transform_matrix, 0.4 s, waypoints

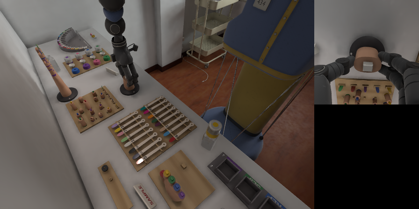R 664 -299 845, 1 1 -100, -9 100 1, 46, tips 0 -35 175, 15 34 177, -15 35 177. Base. Camera 853 332 1365, -32 -58 -75, -85 53 -5
matrix: -0.996 -0.092 0.012 0.664 -0.092 0.996 0.006 -0.299 -0.012 0.005 -1.000 0.845; gripper: 0.046; thumb: 0.000 -0.035 0.175; index: 0.015 0.034 0.177; middle: -0.015 0.035 0.177
base: 0.000 0.000 0.000

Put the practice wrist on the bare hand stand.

matrix: -0.996 -0.090 -0.006 0.664 -0.090 0.996 -0.002 -0.300 0.006 -0.001 -1.000 0.836; gripper: 0.032; thumb: 0.000 -0.001 0.163; index: 0.015 0.006 0.169; middle: -0.015 0.007 0.169
